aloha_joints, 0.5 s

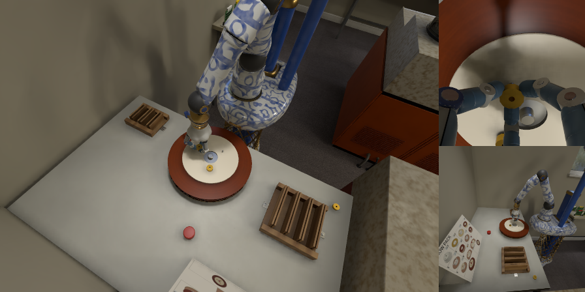R joints -19 29 -29 130 31 28 -158, 405 -44 96, 0 0 -100, -54 84 0, 20, tips 0 -18 145, 16 9 145, -15 8 145. Torso joints 580. Base. Camera 819 199 810, -53 -20 -82, -46 88 8
[-0.323, 0.506, -0.510, 2.264, 0.537, 0.484, -2.756, 0.14, 0.000, -0.018, 0.145, 0.016, 0.009, 0.145, -0.015, 0.008, 0.145, 0.580, 0.000, 0.000, 0.000]

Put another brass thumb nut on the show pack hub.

[-0.240, 0.519, -0.416, 2.264, 0.498, 0.438, -2.721, 0.04, 0.000, 0.004, 0.132, -0.012, -0.008, 0.126, 0.011, -0.007, 0.127, 0.580, 0.000, 0.000, 0.000]
